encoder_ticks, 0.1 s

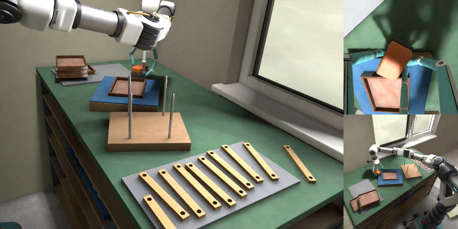R joints 54 65 -36 60 -109 102 -63, 526 -573 861, -7 8 -99, -64 -77 -2, 35, tips 0 -42 199, 4 14 194, -5 14 194. Torso joints 325. Base. Camera -731 -482 1290, 88 -17 -44, -15 -99 8
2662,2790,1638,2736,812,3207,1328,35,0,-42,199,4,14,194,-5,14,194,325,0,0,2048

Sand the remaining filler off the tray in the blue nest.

2666,2804,1641,2686,819,3219,1311,21,0,-8,191,-8,-4,186,5,-10,186,325,0,0,2048
